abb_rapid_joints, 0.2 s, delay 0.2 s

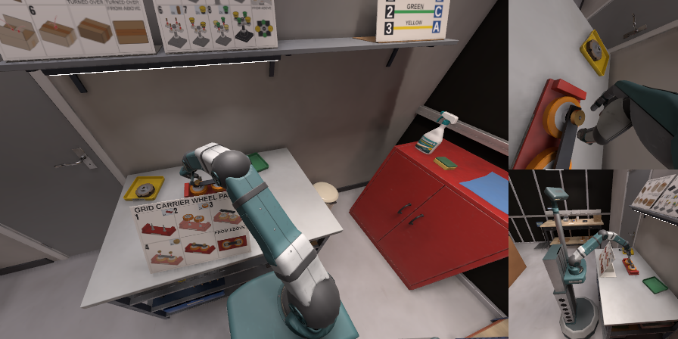R joints -24 51 73 20 -42, 710 283 121, 25 -32 -91, 54 83 -14, 28, tips 15 17 124, 15 76 126, 7 43 74. Torso joints 686. Base. Camera 18 150 792, 69 -20 -69, -28 -96 0
MoveAbsJ [-24.4,51.3,73.2,19.9,-41.5], vmax, fine, tool0;
g_MoveTo 27.8;
Set_thumb [15.4,17.0,124.5];
Set_index [14.7,76.5,125.7];
Set_middle [6.6,43.1,73.8];
Set_torso [686.3];
Set_base [0.0,0.0,0.0];

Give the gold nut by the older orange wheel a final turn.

MoveAbsJ [-24.4,54.5,72.9,17.0,-41.4], vmax, fine, tool0;
g_MoveTo 27.7;
Set_thumb [16.0,17.3,124.6];
Set_index [14.7,76.4,125.7];
Set_middle [6.6,43.2,73.9];
